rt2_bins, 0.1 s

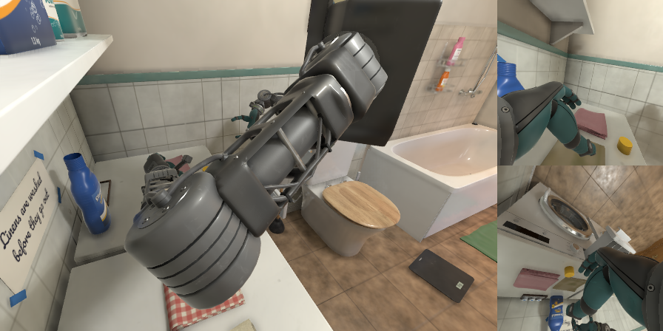R 434 -316 1016, 64 76 -5, -38 26 -89, 69, tips 15 5 124, 21 89 125, 4 89 125, -12 89 122. L 493 127 1036, 8 -78 -62, -93 16 -33, 81, tips 15 1 124, 21 -94 126, 4 -95 125, -12 -95 122. Base. Camera 66 667 1439, 25 -82 -52, -95 -31 3

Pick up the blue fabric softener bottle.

0 135 139 123 137 130 107 71 128 128 128 128 128 128 128 128 128 128 128 128 129 137 126 117 128 131 41 128 128 128 128 128 128 128 128 128 128 128 128 128 128 128
